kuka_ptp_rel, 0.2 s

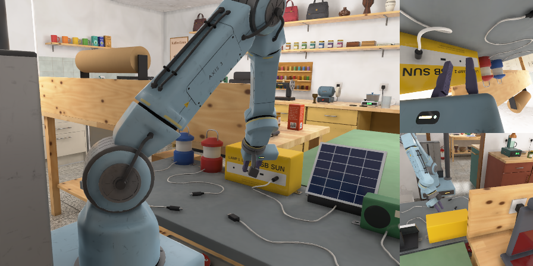R joints 32 36 33 120 -140 -13 93, 555 29 97, 35 40 -85, -75 66 1, 27. Torso joints 515. Base. Camera -252 -448 379, 76 63 -18, 64 -77 2

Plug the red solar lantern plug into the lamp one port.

PTP_REL {A1 -1.17, A2 0.06, A3 -1.03, A4 -0.56, A5 0.89, A6 -5.31, A7 -4.91}
